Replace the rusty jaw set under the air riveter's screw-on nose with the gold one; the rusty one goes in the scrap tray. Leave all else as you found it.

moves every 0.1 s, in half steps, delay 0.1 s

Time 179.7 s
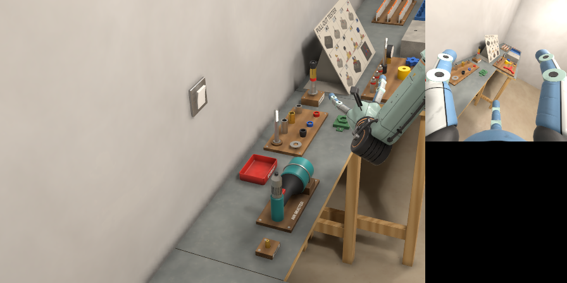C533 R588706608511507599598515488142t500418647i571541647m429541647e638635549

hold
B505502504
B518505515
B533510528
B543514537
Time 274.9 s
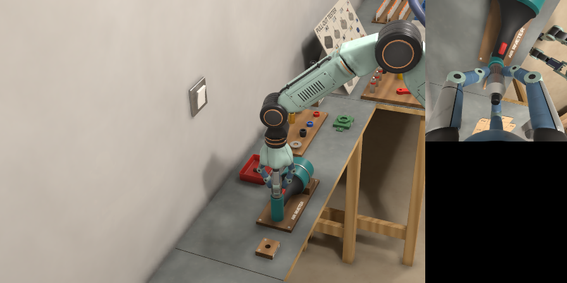C533 R528759586500600500570500428024t500479646i518509646m483511647e598648569

R500500500498610500500i486494493m514490492
R500500500498610500500t500512495i484493493m516489491
R500500500500610500500t500513494i483492491m518488489
R500500500500608502500t500514494i482492491m518487489
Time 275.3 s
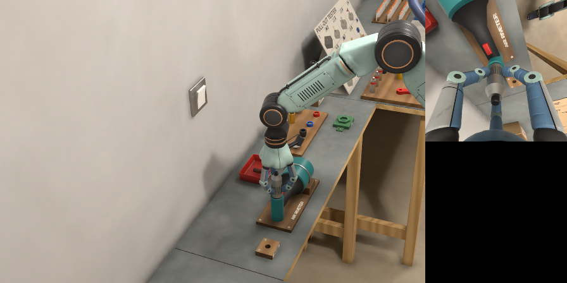C533 R527759586500600500495500400024t500479646i517509646m483510647e598648569

R500500500500610502500
R500500500498610500500
R500500500498610500500
R502500500500612500500
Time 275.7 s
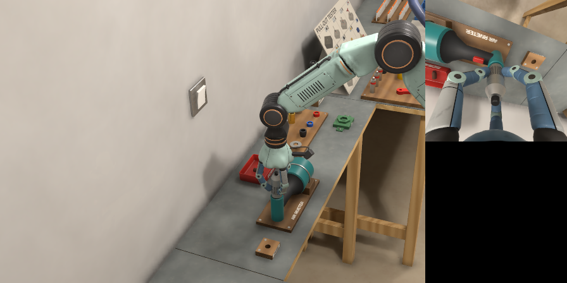C533 R527759586500600500430500428024t500479646i517509646m483510647e598648569

R502500500500612502500
R502500500500612502500
R502500500498612501500
R500500500498610500500
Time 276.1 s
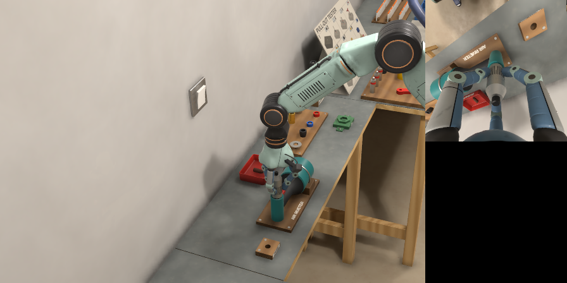C533 R527759586500600500401500514024t500480646i517510646m483511647e598648569

R500500500500610500500m518486489
R500500500500610502500
R502500499500610502500
R502500499498610501500
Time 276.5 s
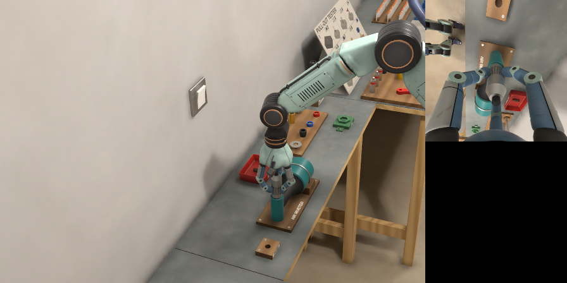C533 R527759586500600500444500583024t500480646i517510646m483510647e598648569

R500500500498610500500
R500500500500612500500
R500500498500610502500
R500500498500610502500
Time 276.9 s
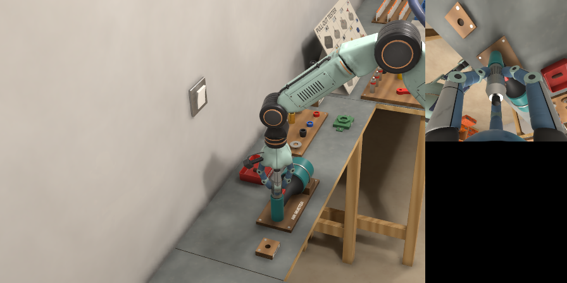C533 R527759586500600500523500597024t500480646i517510646m483510647e598648569

R500500498500610500500
R500500498500610500500m517485489
R500500500500612502500i482492490
R500500500500606502500
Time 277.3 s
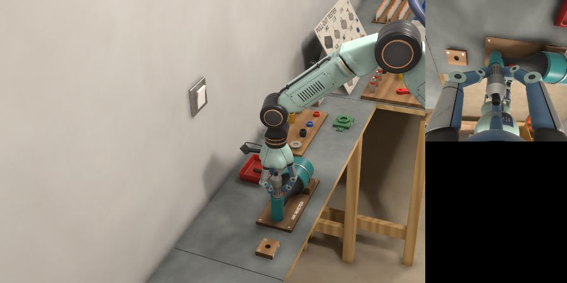C533 R528759586500600500587500549024t500480646i517510646m483510647e598648569

R500500498500592500500
R499500498500572500500
R498500500500540500500
R500500500500514500500
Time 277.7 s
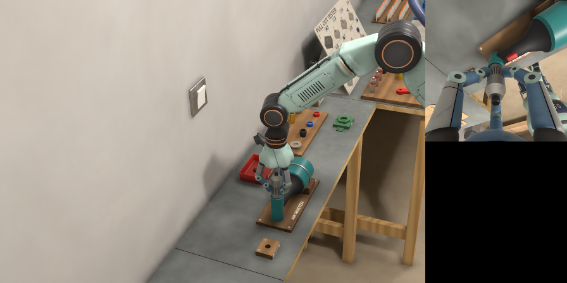C533 R528759586500600500600500498024t500480646i517510646m483510647e598648569

hold
Rt500509496i488495495m512489493
Rt500507497i491496496m509492495
Rt500503499i497499499m503497499
R498500500500494500500t500499500i501500500m499501500
R499500498500470500500t500497500i502501500m498501500
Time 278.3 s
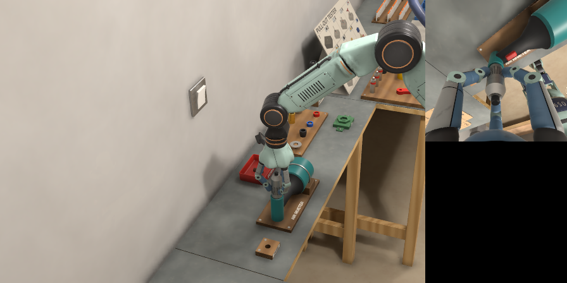C533 R528759586500600500600500497025t500479646i517510646m482510647e598648569

R500500498500444500500t500495500i504502500m496502500
R500500500500418500500
R500500502500400500500t500499500
R500500500500390500500t500499500m498501500
